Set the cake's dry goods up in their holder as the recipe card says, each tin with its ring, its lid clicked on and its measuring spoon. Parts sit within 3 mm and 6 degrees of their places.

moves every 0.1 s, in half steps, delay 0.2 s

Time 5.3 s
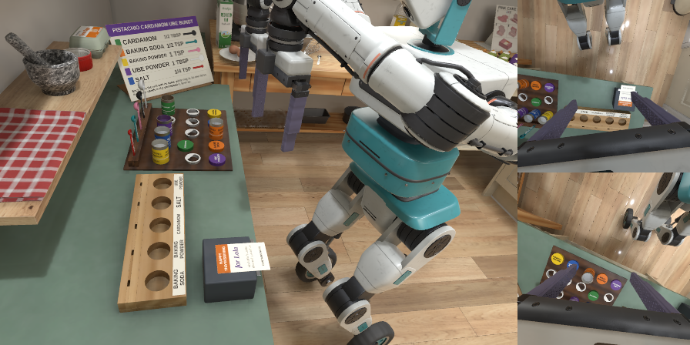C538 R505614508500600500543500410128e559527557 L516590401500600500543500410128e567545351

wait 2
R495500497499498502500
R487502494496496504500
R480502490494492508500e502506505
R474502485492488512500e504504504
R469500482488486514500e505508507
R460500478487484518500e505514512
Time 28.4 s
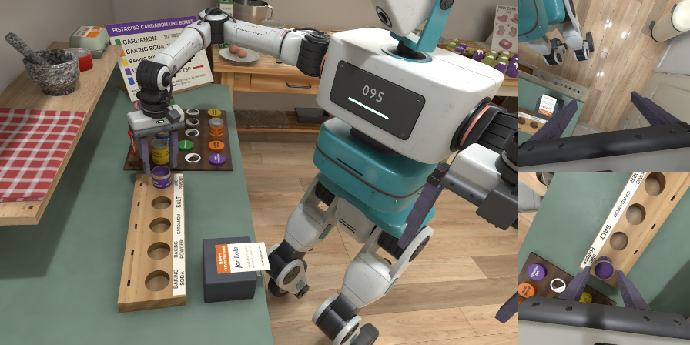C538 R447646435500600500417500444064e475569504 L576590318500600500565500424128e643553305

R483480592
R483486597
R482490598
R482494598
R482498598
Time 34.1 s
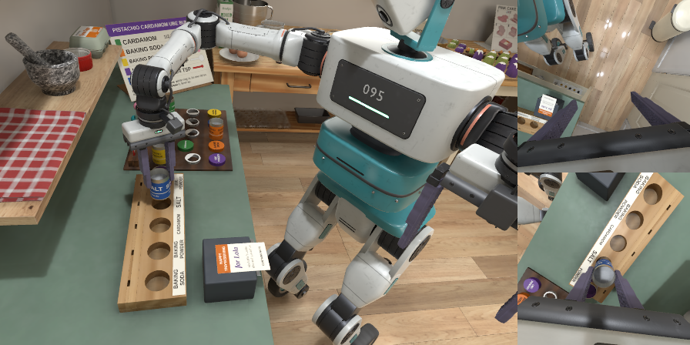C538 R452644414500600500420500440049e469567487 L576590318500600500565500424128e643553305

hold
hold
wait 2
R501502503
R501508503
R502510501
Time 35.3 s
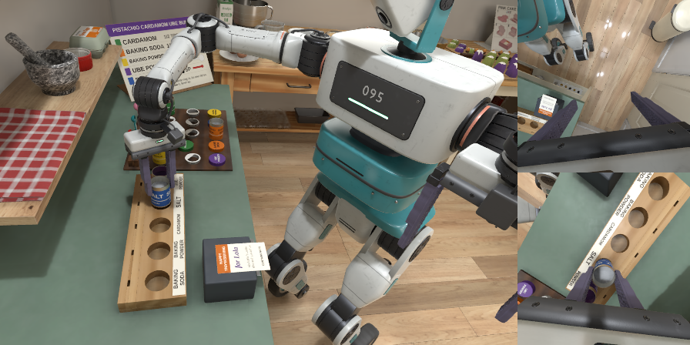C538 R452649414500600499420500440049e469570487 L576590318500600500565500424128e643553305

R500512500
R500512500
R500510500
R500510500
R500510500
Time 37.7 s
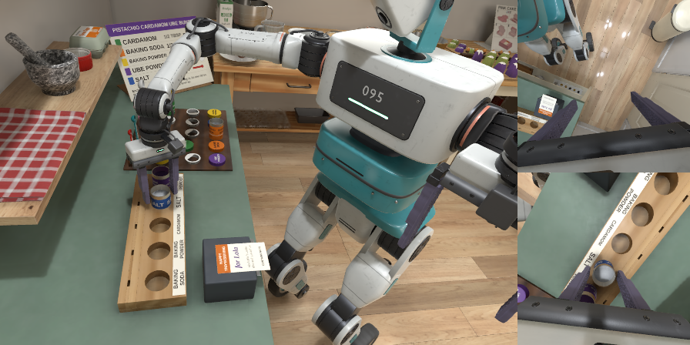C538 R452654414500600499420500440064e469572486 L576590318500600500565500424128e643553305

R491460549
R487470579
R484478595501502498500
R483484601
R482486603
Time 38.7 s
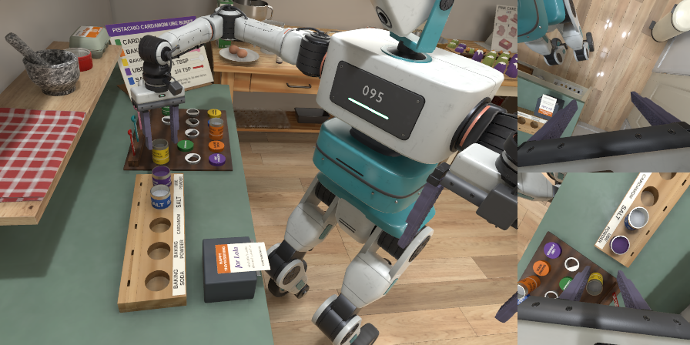C538 R444640456500600499419499442064e484569518 L576590318500600500565500424128e643553305

R481492605502502501500
R484494604
R482494603
R482492603500502500500e535510524 Le500498500
R481494605
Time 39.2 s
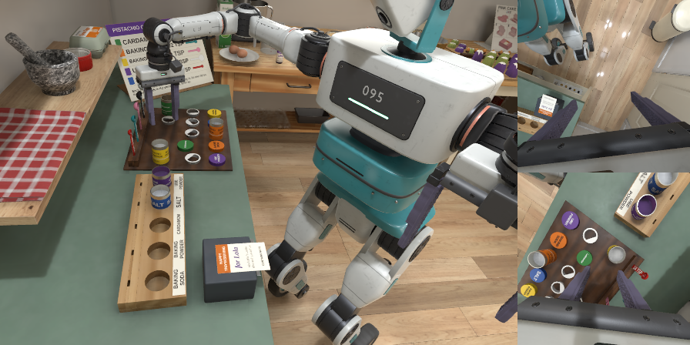C538 R439638485500600499418499443064e497570531 L576590318500600500565500424128e643553305

R481496605502502501500
R483498606
R482498603503502499500
R482500603
R480504602502502501500e504504500
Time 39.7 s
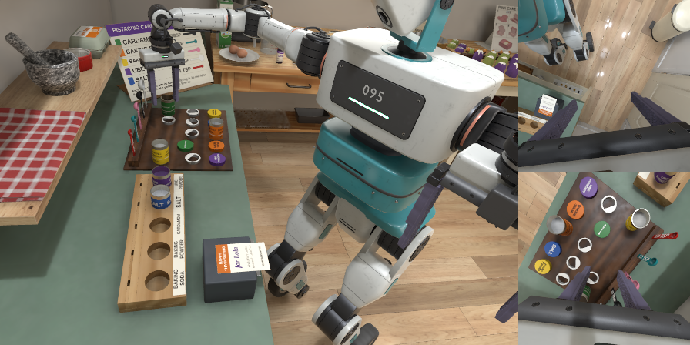C538 R434637514500600499417500444064e505572537 L576590318500600500565500424128e643553305

R481512600e495504497
R482518594e488504492
R487526576e488500492
R489530553
R493528528
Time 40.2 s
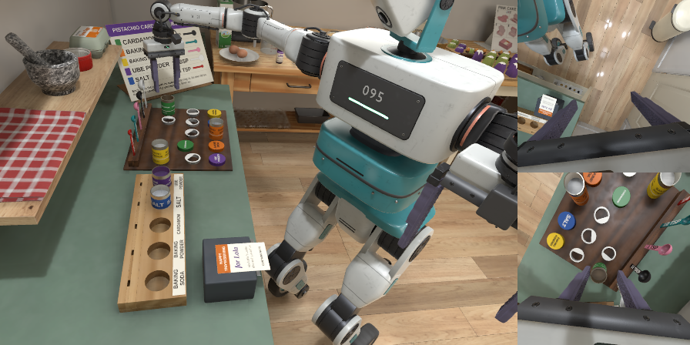C538 R430640541501600499417500445064e504572536 L576590318500600500565500424128e643553305

R496522509
R497512501
hold
hold
hold
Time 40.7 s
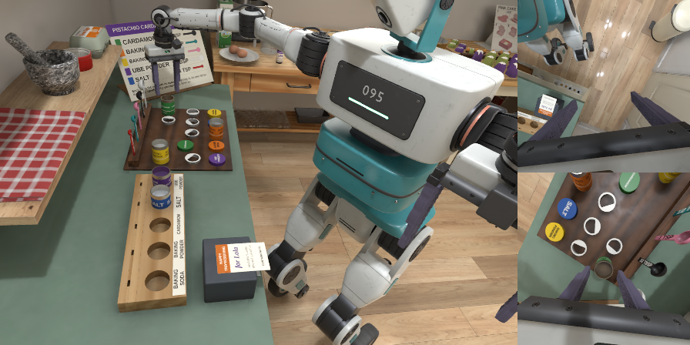C538 R428645546501600500417500445064e502572535 L576590318500600500565500424128e643553305

hold
R499514502
R499530502
R500542500
R498548499500500500489
R500538500
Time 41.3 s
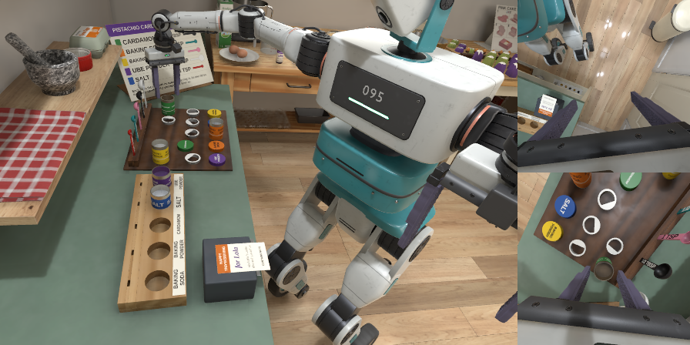C538 R428650546500600500417500445064e501572534 L576590318500600500565500424128e643553305

R500522500
R500510500
hold
R500500500
R500500500500502500460
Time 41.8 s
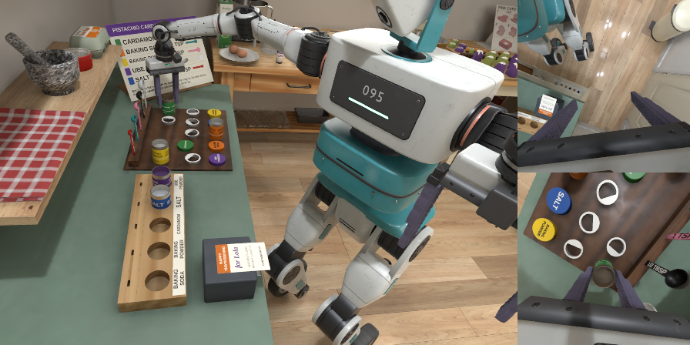C538 R428657546500600500417500445053e500572533 L576590318500600500565500424128e643553305

R500500500500502500460
R500500500500500500490
R500500500500498500490
R500500500500500500490
hold
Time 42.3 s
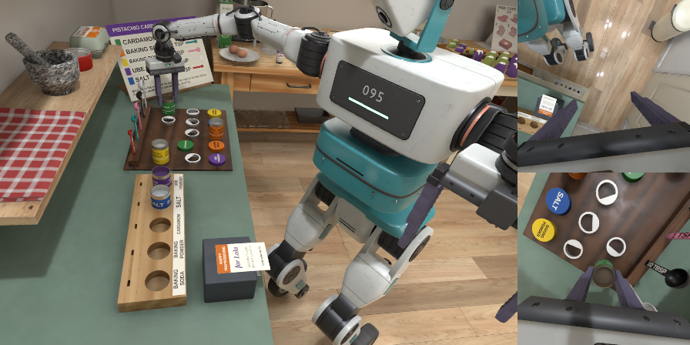C538 R428657546500600500416500445049e500572533 L576590318500600500565500424128e643553305

hold
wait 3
R501486498
R503472490
R507464463
R511462434
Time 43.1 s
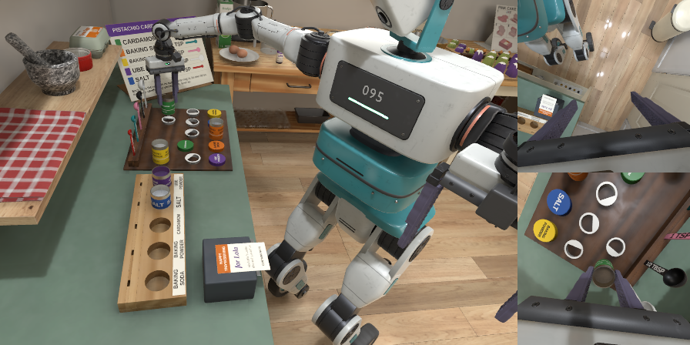C538 R428655546500600500416500445049e500572533 L576590318500600500565500424128e643553305

R515464416500498500500e521506513
R518468406
R519470400
R520474398
R518476397498498499500
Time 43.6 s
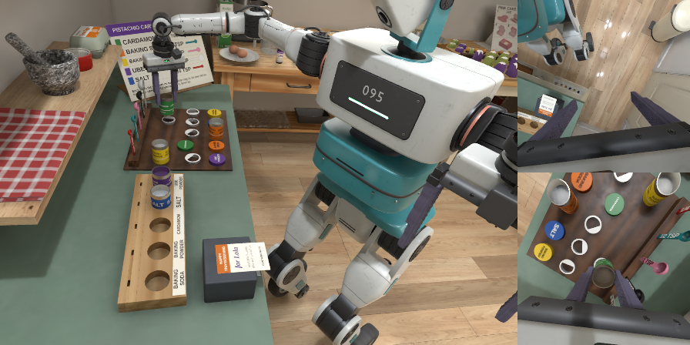C538 R432646525500600500417500445049e506572537 L576590318500600500565500424128e643553305

R518478397
R518480397
R518478397498498499500
R517478399
R517482399
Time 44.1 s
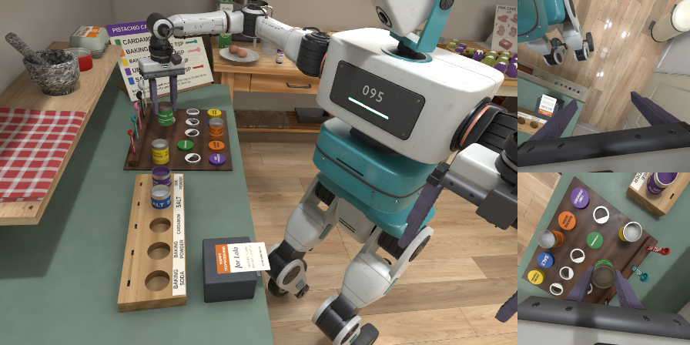C538 R437639497500600500417500444049e503571535 L576590318500600500565500424128e643553305

R518488397
R518490397498498499500
R518492397
R519492395498498499500
R519492395e452488445 Le500500500
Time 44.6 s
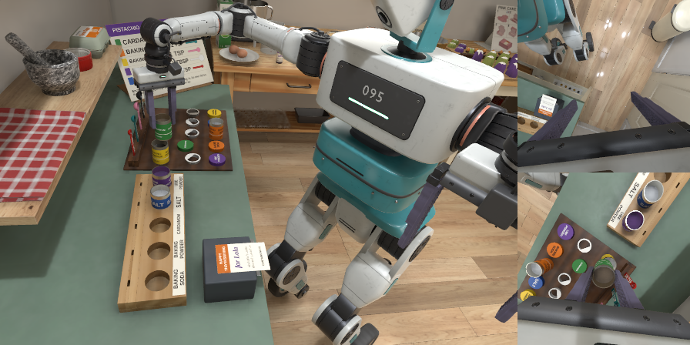C538 R442635469500600500418500443049e492570527 L576590318500600500565500424128e643553305

R518492397500498500500e453484438
R518490397e454486435
R520494398e457490429
R518496397e462488425
R518498397498498499500
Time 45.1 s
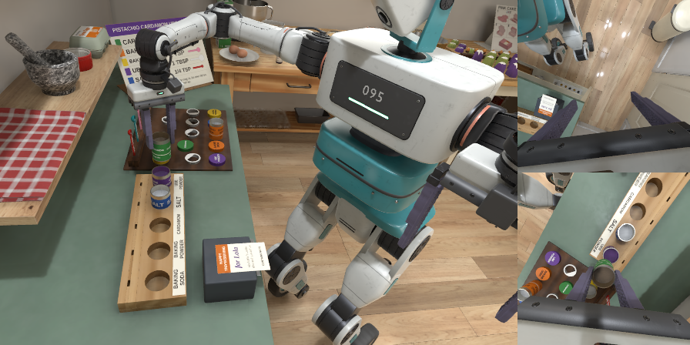C538 R447633440500600500419500442049e479567510 L576590318500600500565500424128e643553305

R518500397
R518504397
R517508399499498502500
R517514403
R514526418
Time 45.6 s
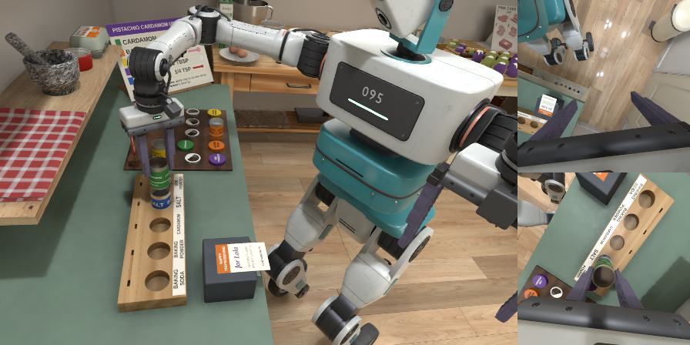C538 R453634411501600500419501441049e469565487 L576590318500600500565500424128e643553305

R512534437
R506540465
R502542487
R501532498
R499518502
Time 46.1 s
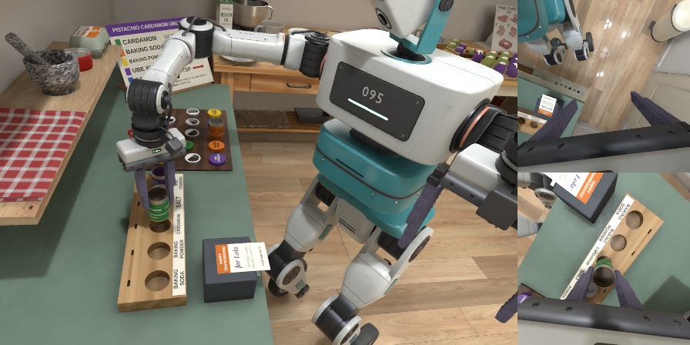C538 R456642394500600500420500441049e467567468 L576590318500600500565500424128e643553305

R499508502
hold
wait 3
R500502500
R500506500
R500510500
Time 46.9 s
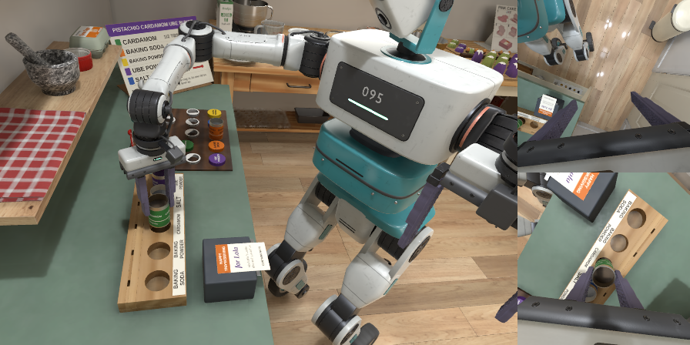C538 R456646394500600500420500441049e467570468 L576590318500600500565500424128e643553305

R500512500
R500512500
R500510500
R500510500
R500510500
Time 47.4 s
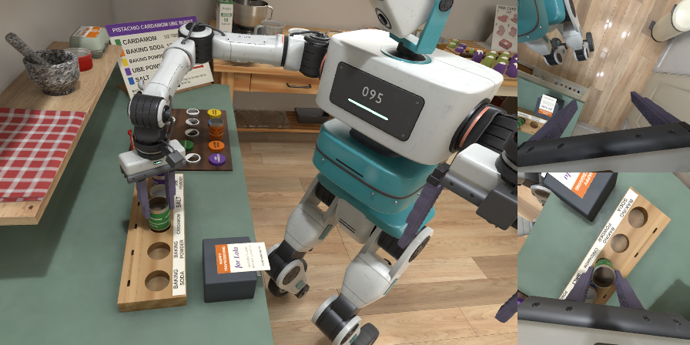C538 R456649394500600500420500441049e467571468 L576590318500600500565500424128e643553305

R501510498
R501510498
R500510500
R499510502
R500510500
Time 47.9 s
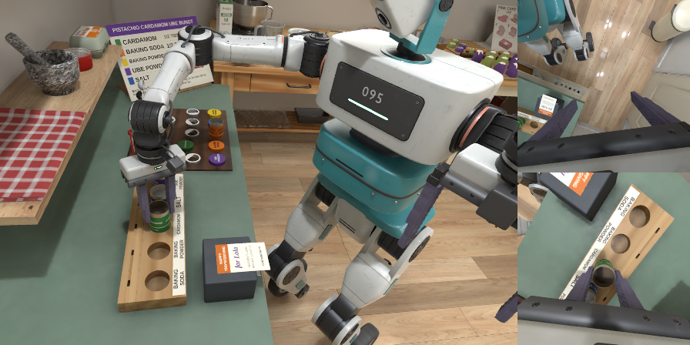C538 R456652394500600500420500441049e467572467 L576590318500600500565500424128e643553305

R500512500
R500512500
R500510500
R500508500
R500506500
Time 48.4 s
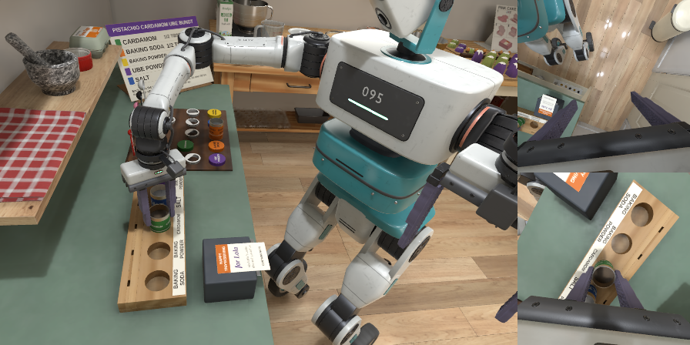C538 R456655394500600500420500441049e467574467 L576590318500600500565500424128e643553305

hold
hold
R500502500500500500515
hold
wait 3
R500500500
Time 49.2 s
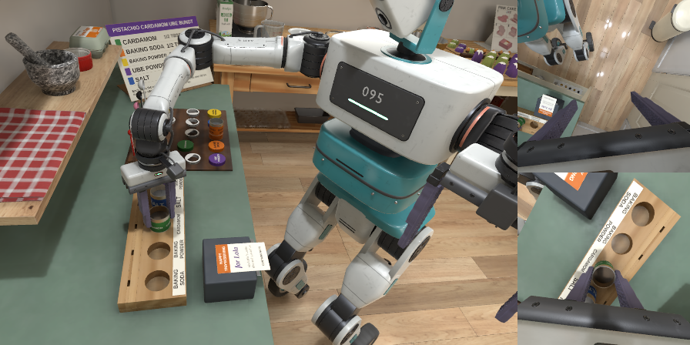C538 R456656394500600500420500441049e467574467 L576590318500600500565500424128e643553305

hold
hold
R500484500
R499468502
R498450508
R496442518e499470524
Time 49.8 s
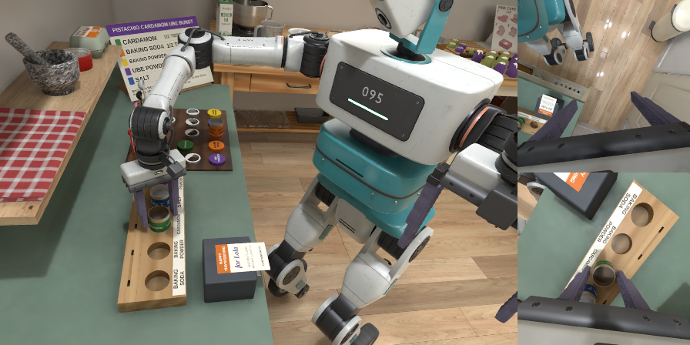C538 R456654394500600500420500441064e467574467 L576590318500600500565500424128e643553305

R489448548e502472550
R483460579e505482574
R478472597e512488589
R478480603501502498500
R478486603
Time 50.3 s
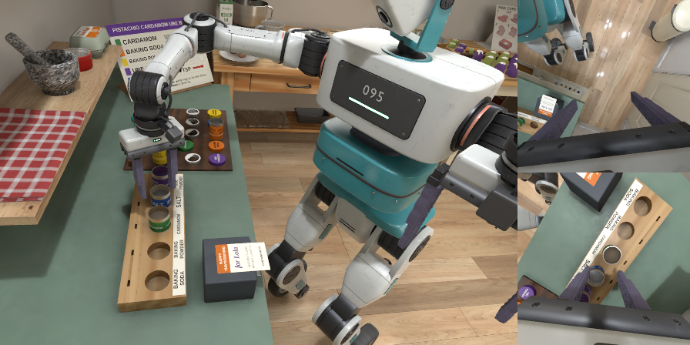C538 R453641407500600499420499441064e468567478 L576590318500600500565500424128e643553305

R478490603
R477494605502502501500
R477496605
R477496605
R477498605
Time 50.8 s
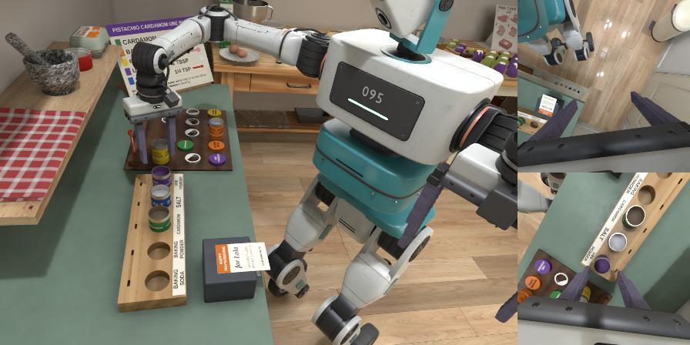C538 R446638436500600499419499442064e475568503 L576590318500600500565500424128e643553305

R478506603501502498500
R479514595
R482524576
R487532554
R494530530
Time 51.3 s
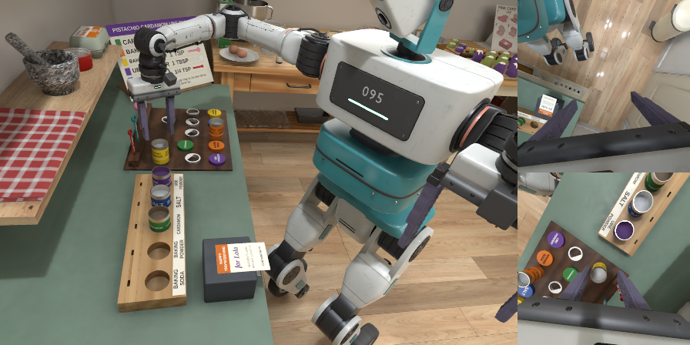C538 R440640464501600499418500443064e486570521 L576590318500600500565500424128e643553305

R497522510
R500510500
R501504498
hold
hold
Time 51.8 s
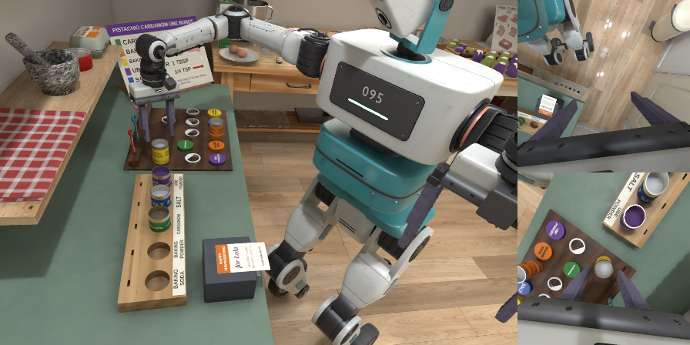C538 R439645469501600499418500443064e489571524 L576590318500600500565500424128e643553305

R500500500
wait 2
R500514500
R501530498
R501542498
R500546500499500502489
R499538502
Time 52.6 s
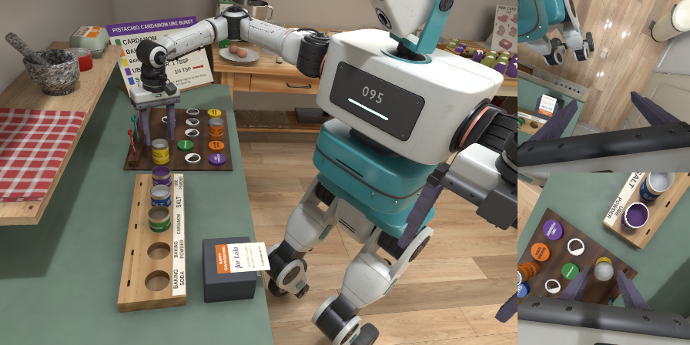C538 R439650469501600500418500443064e489571524 L576590318500600500565500424128e643553305

R499524502
R498510499500500500500
hold
hold
R502500501500500500460
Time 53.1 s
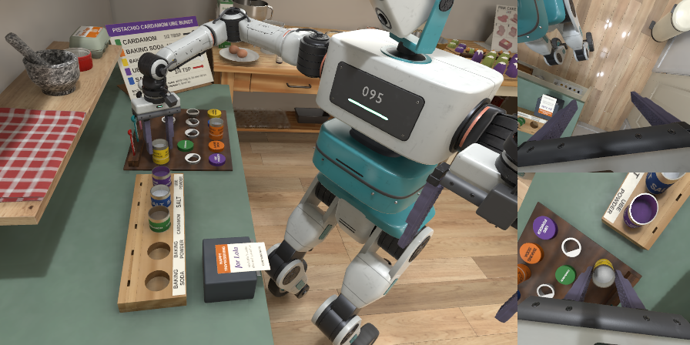C538 R438657469500600500418500443053e488572523 L576590318500600500565500424128e643553305

R500500500500500500460
R500500500500500500490
R500500500500500500490
R500500500500500500490
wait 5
R501486498
R502468492
R505446471
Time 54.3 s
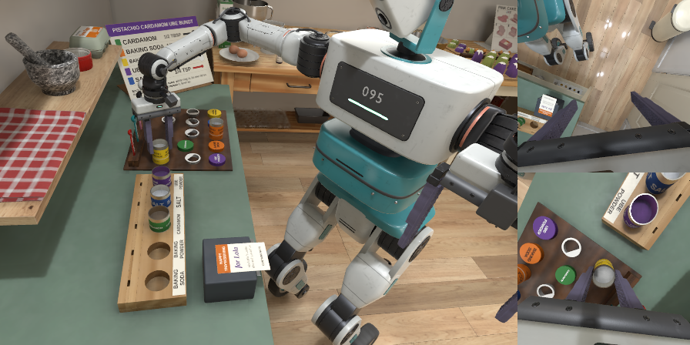C538 R439657469500600500418500443049e488572523 L576590318500600500565500424128e643553305

R509432446e480488481
R514430427e471484465
R515436416500498500500e464484455
R517448408e462486445
R520458403500498500500e460486437
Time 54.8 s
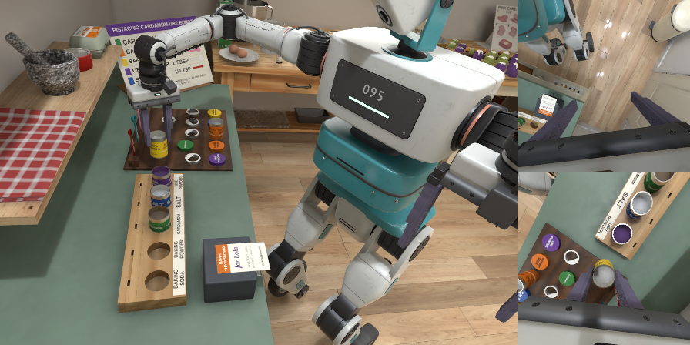C538 R441641456500600500418500443049e485569519 L576590318500600500565500424128e643553305

R522472399500498500500e461484431
R523484395
R524496394498498499500
R524504394
R524504394500498500500
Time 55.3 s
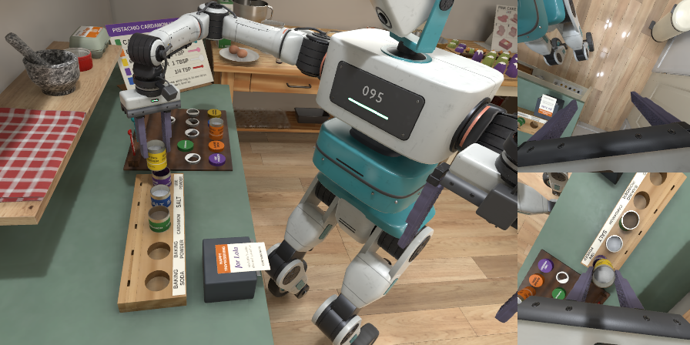C538 R447632428500600500419500441049e474565501 L576590318500600500565500424128e643553305

R524502394499496502500
R524502394
R523500395
R523504395498498499500
R522510397e508496403
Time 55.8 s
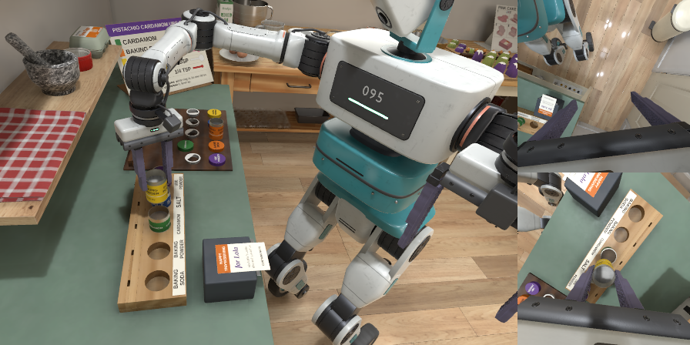C538 R454633399500600500420500439049e468565475 L576590318500600500565500424128e643553305

R519522413e512502419
R513532433
R508542462
R503544486
R499534497
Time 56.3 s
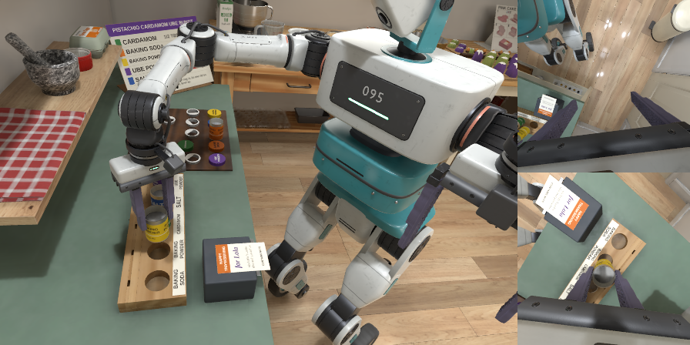C538 R459639375501600500421501439049e470566451 L576590318500600500565500424128e643553305

R499520502
R499508502
hold
R500500500
R500500500
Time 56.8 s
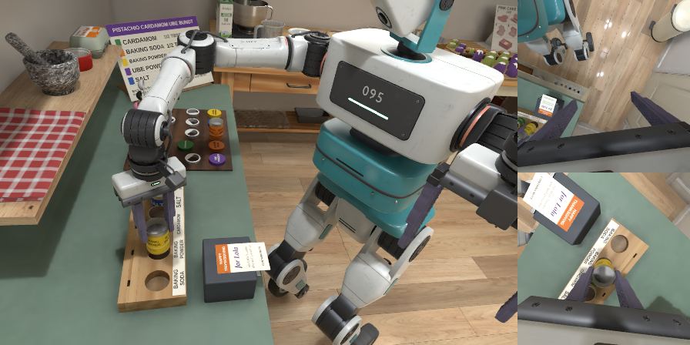C538 R459646375500600499421500439049e470570449 L576590318500600500565500424128e643553305

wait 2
R500502500
R500506500
R500510500
R500512500
R500512500
R500510500
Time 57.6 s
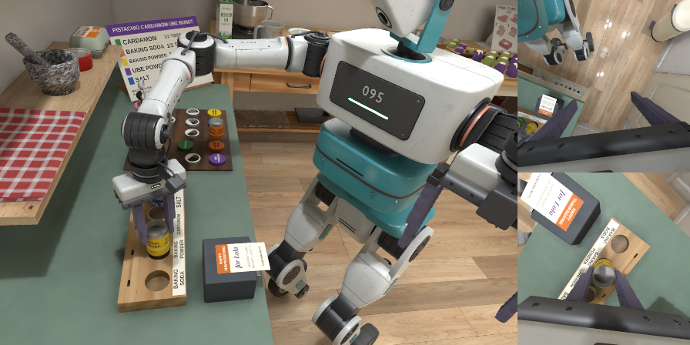C538 R459648374501600500421500439049e470570449 L576590318500600500565500424128e643553305

R500510500
R501510498
R501510498
R500510500
R500510500
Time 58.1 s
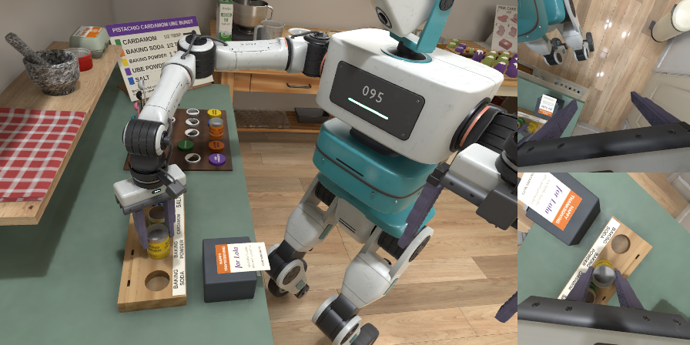C538 R459651374500600500421500439049e470572448 L576590318500600500565500424128e643553305

R500510500
R500510500
R500510500
R500510500
R500510500
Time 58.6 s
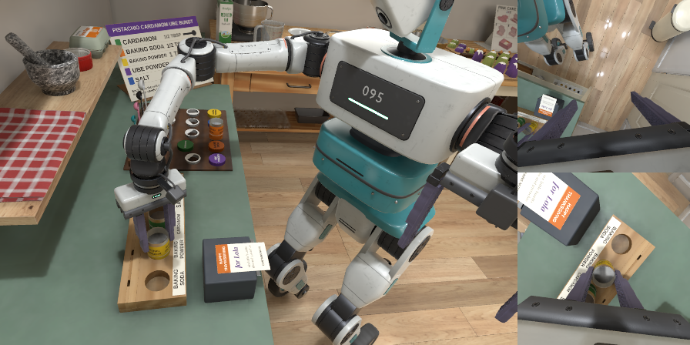C538 R459654374501600500421500439049e470574448 L576590318500600500565500424128e643553305

R500510500
R500506500
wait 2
R500502500500498500515
hold
R500500500500500500500
